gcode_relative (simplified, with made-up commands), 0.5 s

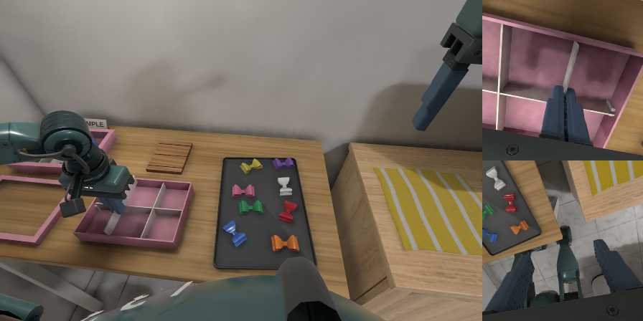R 375 -182 330, 0 0 -100, 0 -100 0, 68. L 325 344 49, 1 1 -100, -12 99 1, 1. Base. Head 12 46. Camera 108 17 494, 68 15 -72, 21 -98 0

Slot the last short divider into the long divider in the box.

T2 G91 G1 X0.8 Y0.1 Z-15.7 A-0.3 B0.2 C-0.1 S0.0
